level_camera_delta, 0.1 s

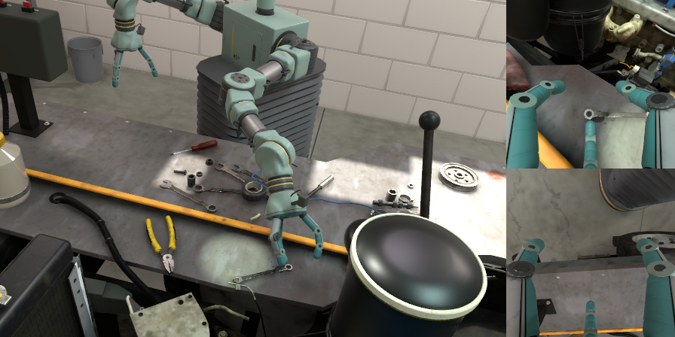R -348 675 1376, 0 100 0, 65 0 -76, 142, tips 0 -82 147, 71 41 147, -71 41 147. L 158 765 700, 23 65 -72, -63 -46 -62, 85, tips 0 50 147, 43 -25 147, -43 -25 147. Camera 796, 5 60 80, 100 -9 0

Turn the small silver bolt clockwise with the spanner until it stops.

R500500500500500500500 L503500501500500500501t500500500i500500500m500500500
